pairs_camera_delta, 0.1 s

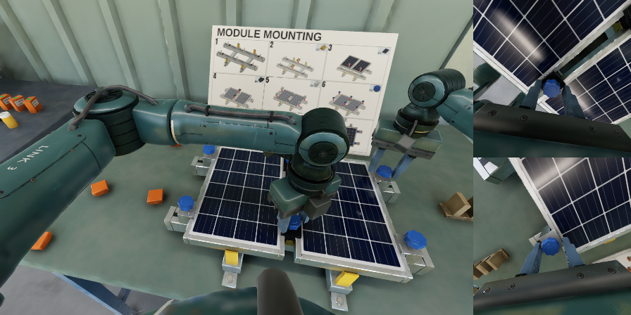R 361 30 534, 1 74 67, -89 -30 34, 41. L 113 125 432, 0 73 68, 91 -29 31, 41. Base. Head 8 43. Camera 509, 0 -73 -68

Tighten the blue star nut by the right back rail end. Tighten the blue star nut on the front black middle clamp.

R: position x=+0 y=+0 z=+0 rotation rx=-0.2 ry=-22.9 rz=-20.6 | L: position x=+0 y=+1 z=+0 rotation rx=+0.0 ry=-22.4 rz=-20.8
